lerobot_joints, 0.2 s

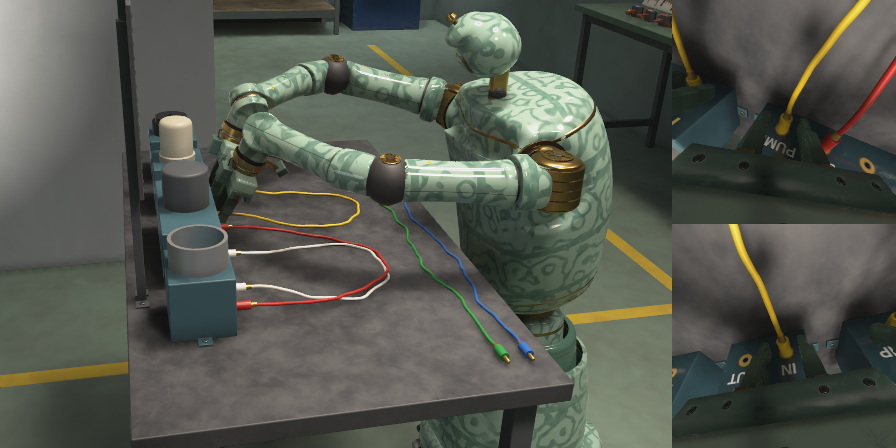R joints 119 30 -104 74 -118 83 -158, 714 -199 49, 40 -1 -92, 0 100 -1, 37. L joints 106 -3 -81 49 -131 84 -147, 713 -63 48, 41 -23 -88, 0 97 -25, 38. Torso joints 181. Base. Camera 873 1540 754, -23 -88 -41, -97 24 3
{"right_j1.pos": 118.9, "right_j2.pos": 29.7, "right_j3.pos": -103.6, "right_j4.pos": 74.1, "right_j5.pos": -118.1, "right_j6.pos": 82.5, "right_j7.pos": -157.7, "right_grip.pos": 34, "left_j1.pos": 106.3, "left_j2.pos": -3.4, "left_j3.pos": -81.5, "left_j4.pos": 49.3, "left_j5.pos": -131.1, "left_j6.pos": 84.2, "left_j7.pos": -147.5, "left_grip.pos": 35, "t1.pos": 181.4, "forward.pos": 0.0, "left.pos": 0.0, "turn_left.pos": 0.0}

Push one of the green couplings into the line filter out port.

{"right_j1.pos": 121.7, "right_j2.pos": 31.1, "right_j3.pos": -103.7, "right_j4.pos": 77.2, "right_j5.pos": -117.9, "right_j6.pos": 85.0, "right_j7.pos": -156.9, "right_grip.pos": 34, "left_j1.pos": 108.9, "left_j2.pos": -1.3, "left_j3.pos": -81.7, "left_j4.pos": 54.2, "left_j5.pos": -130.9, "left_j6.pos": 87.2, "left_j7.pos": -145.4, "left_grip.pos": 35, "t1.pos": 181.5, "forward.pos": 0.0, "left.pos": 0.0, "turn_left.pos": 0.0}
